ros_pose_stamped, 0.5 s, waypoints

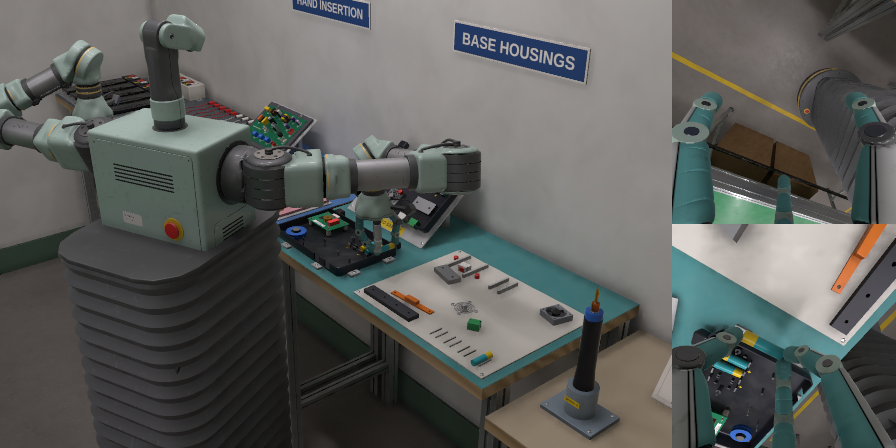R 396 -267 854, 3 -2 -100, -90 43 -4, 34, tips 0 -59 147, 8 3 147, -6 3 146. L 220 421 1041, 0 0 -100, 56 -83 0, 142, tips 0 82 147, 71 -41 147, -71 -41 147. Base. Camera -1076 -988 1711, 78 44 -44, 48 -88 -2
right_pose: {position: {x: 0.3960, y: -0.2665, z: 0.8542}, orientation: {x: -0.534, y: 0.845, z: -0.019, w: 0.008}}
right_gripper: {position: 0.0336}
right_thumb: {thumb_x: 0.0000, thumb_y: -0.0589, thumb_z: 0.1469}
right_index: {index_x: 0.0079, index_y: 0.0032, index_z: 0.1468}
right_middle: {middle_x: -0.0063, middle_y: 0.0032, middle_z: 0.1461}
left_pose: {position: {x: 0.2197, y: 0.4209, z: 1.0409}, orientation: {x: 0.956, y: 0.294, z: 0.001, w: 0.000}}
left_gripper: {position: 0.1421}
left_thumb: {thumb_x: 0.0000, thumb_y: 0.0820, thumb_z: 0.1466}
left_index: {index_x: 0.0711, index_y: -0.0410, index_z: 0.1465}
left_middle: {middle_x: -0.0711, middle_y: -0.0410, middle_z: 0.1465}
base: {forward: 0.0000, left: 0.0000, turn_left: 0.000}

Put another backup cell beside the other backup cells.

right_pose: {position: {x: 0.4704, y: -0.1721, z: 0.8408}, orientation: {x: -0.534, y: 0.845, z: -0.018, w: 0.011}}
right_gripper: {position: 0.0190}
right_thumb: {thumb_x: 0.0000, thumb_y: -0.0553, thumb_z: 0.1470}
right_index: {index_x: 0.0059, index_y: 0.0011, index_z: 0.1456}
right_middle: {middle_x: -0.0050, middle_y: 0.0018, middle_z: 0.1452}
left_pose: {position: {x: 0.2197, y: 0.4216, z: 1.0406}, orientation: {x: 0.956, y: 0.294, z: 0.000, w: 0.001}}
base: {forward: 0.0000, left: -0.0001, turn_left: 0.000}
